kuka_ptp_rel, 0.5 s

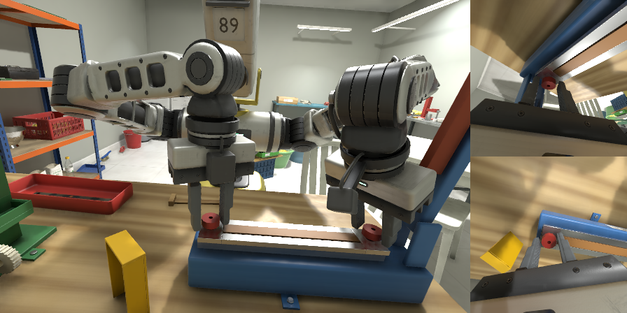R joints 111 13 -90 78 -71 98 -139, 452 -10 98, 0 1 -100, -44 90 1, 34. L joints 128 26 -124 81 -61 107 -17, 451 233 101, -22 36 -91, -85 -53 0, 36. Torso joints 219. Base. Camera 742 23 295, -95 -1 -32, -3 100 7

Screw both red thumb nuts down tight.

R: PTP_REL {A1 2.67, A2 -0.11, A3 -4.14, A4 0.33, A5 2.92, A6 -2.93, A7 36.91}
R: GRIP(0.1)
L: PTP_REL {A1 2.89, A2 5.49, A3 3.74, A4 15.48, A5 -12.24, A6 -6.45, A7 -26.29}
L: GRIP(0.5)
SET_torso({t1 1.8})
